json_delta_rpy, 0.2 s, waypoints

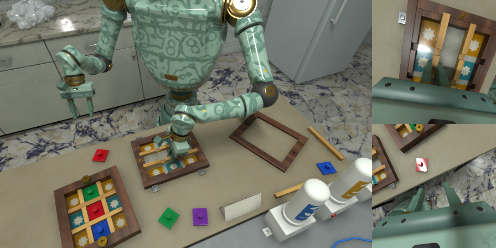R 440 -259 133, 39 16 -91, 42 -91 2, 50. L 464 103 29, 16 -20 -97, -79 -62 0, 13. Base. Camera 919 288 761, -65 -18 -74, -28 96 1

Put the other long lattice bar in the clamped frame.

{"right": {"position": {"x": 0.5, "y": 0.0, "z": -0.3}}, "left": {"position": {"x": 0.5, "y": -0.4, "z": -6.4}, "rotation": {"roll": 0.4, "pitch": 0.1, "yaw": -0.1}, "grip": 0.00}, "base": {"forward": -0.1, "left": 0.0, "turn_left": 0.0}}
